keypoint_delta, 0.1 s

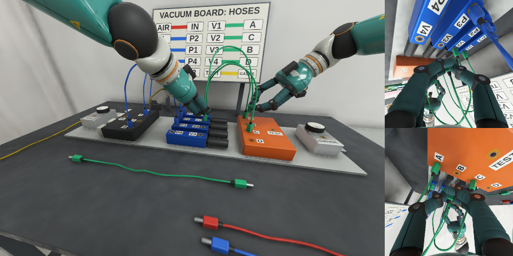R 189 139 399, -71 70 11, 15 30 -94, 0, tips 0 -8 144, 12 -1 143, -12 14 148. L 24 140 371, 48 70 52, -44 -32 84, 0, tips 0 9 144, 12 3 142, -12 -12 148. Base. Head 0 29. Camera 246, 0 48 88, 100 0 0

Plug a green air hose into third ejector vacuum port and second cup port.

R500501500501500499501500499t500511495i500497499m500482493 L500501500497498504501501496t500490495i500502499m500519491 B500500500
